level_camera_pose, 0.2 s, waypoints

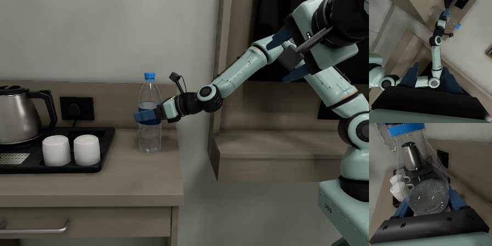R -120 267 829, -91 33 27, 28 -1 96, 71. L 181 47 493, -15 46 88, -47 -81 35, 56. Camera 1199, 1 33 94, 100 -4 0
R470567457409533527528499596071 L545512373485546588453419535056

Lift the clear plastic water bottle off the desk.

R479563448409533527528499596065 L543513378491562578460426554056
